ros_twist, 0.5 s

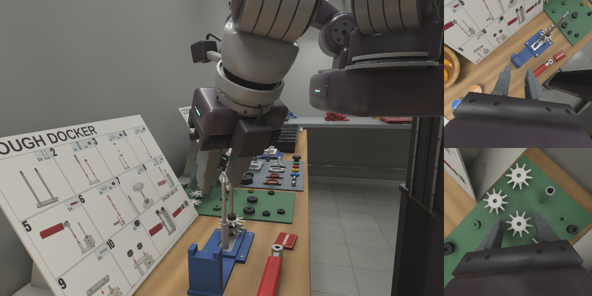R 454 -109 36, 36 39 -85, 74 -67 1, 63. L 312 347 213, 30 -44 -84, -83 -56 -1, 32. Base. Camera 246 719 326, 16 -97 -19, -99 -16 -2

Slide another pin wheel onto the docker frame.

right_twist: {linear: {x: -0.001, y: 0.000, z: -0.016}, angular: {x: 0.00, y: 0.00, z: 0.00}}
right_gripper: {position: 0.063}
left_twist: {linear: {x: 0.000, y: 0.000, z: 0.000}, angular: {x: 0.00, y: 0.00, z: 0.00}}
left_gripper: {position: 0.032}
cmd_vel: {linear: {x: 0.000, y: 0.000}, angular: {z: 0.000}}
